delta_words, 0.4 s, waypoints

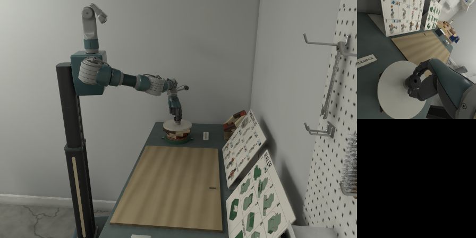R -8 638 1742, 1 100 0, 26 0 -97, 41, tips 18 17 125, 24 73 126, 7 73 125, -10 43 56, -22 42 51. Base. Camera 1648, 0 35 94, 100 0 0

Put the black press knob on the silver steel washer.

R right 2 away 1 ccw 50 open 12t499495500i499509500m500506500r500498504l500500503 B500500500
